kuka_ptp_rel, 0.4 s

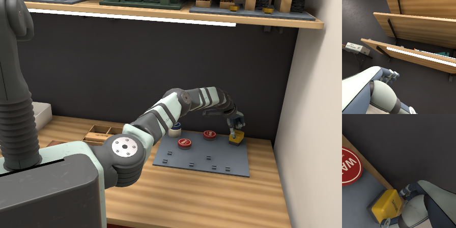R joints 111 52 -55 37 -16 -29 17, 324 -838 856, -32 -16 -94, 46 -89 -1, 38, tips 13 4 105, 13 73 105, 6 36 62, -8 34 55. L joints 143 62 41 111 -17 -3 -4, 541 139 1187, 17 -97 -14, -91 -10 -41, 81, tips 13 10 103, 18 -89 104, 3 -89 105, -11 -90 102. Torso joints 628. Base. Camera -529 33 1496, 76 -48 -43, -52 -86 4

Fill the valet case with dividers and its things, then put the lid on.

R: PTP_REL {A1 5.74, A2 -2.19, A3 -4.23, A4 3.18, A5 -1.16, A6 -0.51, A7 -1.76}
R: GRIP(21.2)
R: SET_thumb({thumb_x -0.4, thumb_y 7.4, thumb_z -1.0})
R: SET_index({index_x -0.4, index_y -6.2, index_z -1.0})
R: SET_middle({middle_x 0.0, middle_y 0.0, middle_z -4.7})
R: SET_ring({ring_x 0.0, ring_y 0.1, ring_z -2.6})
L: PTP_REL {A1 0.01, A2 0.09, A3 -0.03, A4 0.02, A5 -0.02, A6 -0.06, A7 -0.04}
